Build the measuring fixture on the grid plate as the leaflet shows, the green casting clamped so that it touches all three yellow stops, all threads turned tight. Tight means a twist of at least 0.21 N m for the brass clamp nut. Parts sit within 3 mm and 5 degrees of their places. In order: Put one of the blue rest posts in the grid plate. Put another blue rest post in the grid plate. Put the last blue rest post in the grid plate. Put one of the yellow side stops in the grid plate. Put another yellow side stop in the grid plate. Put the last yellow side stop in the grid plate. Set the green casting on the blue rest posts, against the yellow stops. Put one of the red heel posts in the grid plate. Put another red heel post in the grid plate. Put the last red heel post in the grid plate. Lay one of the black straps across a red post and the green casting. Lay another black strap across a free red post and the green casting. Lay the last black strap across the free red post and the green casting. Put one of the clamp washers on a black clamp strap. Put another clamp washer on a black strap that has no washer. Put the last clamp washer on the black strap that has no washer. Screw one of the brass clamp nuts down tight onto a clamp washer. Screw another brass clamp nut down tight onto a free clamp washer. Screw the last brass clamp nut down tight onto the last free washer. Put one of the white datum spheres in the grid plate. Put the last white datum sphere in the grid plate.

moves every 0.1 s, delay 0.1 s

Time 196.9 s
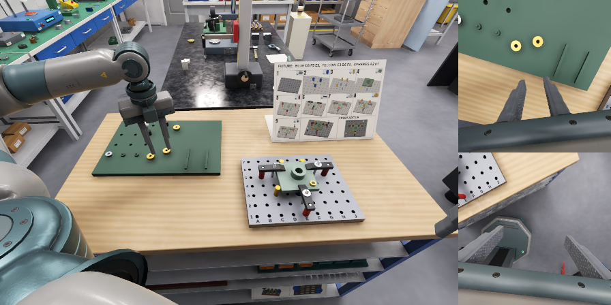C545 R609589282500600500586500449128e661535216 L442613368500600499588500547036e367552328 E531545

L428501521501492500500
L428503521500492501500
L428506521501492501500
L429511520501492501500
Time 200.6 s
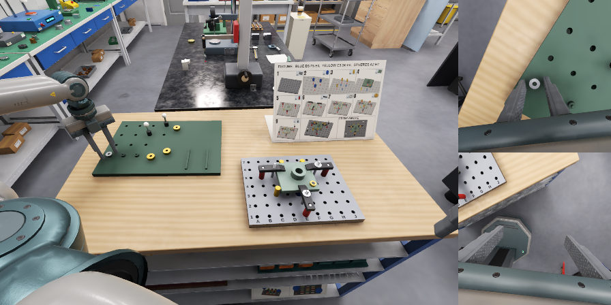C545 R609589282500600500586500449128e661536216 L391636384500600500574500567036e355548309 E531545

hold
hold
L501492499500499500500
L501481499
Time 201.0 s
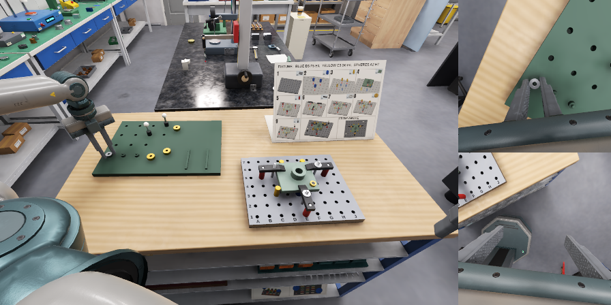C545 R609589282500600500586500449128e661536216 L391636384500600500574500567021e355548309 E531545

L508467498500497500500
L519455496500494500500
L535451493500492500500
L549455490500490500500
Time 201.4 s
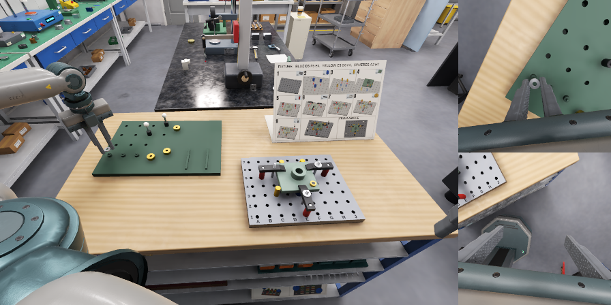C545 R609589282500600500586500449128e661536216 L394626383500600500571500570021e355547308 E531545

L559464488500489500500
L566473487500489500500
L569481486499489499500
L571486486499489499500
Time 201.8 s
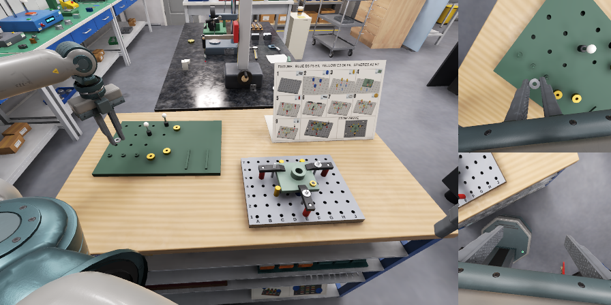C545 R609589282500600500586500449128e661536216 L412615380499600501563500578021e359548316 E531545

L572490485499489499500
L573494485500489500500
L573496485500489500500
L573498485500489499500e539511548
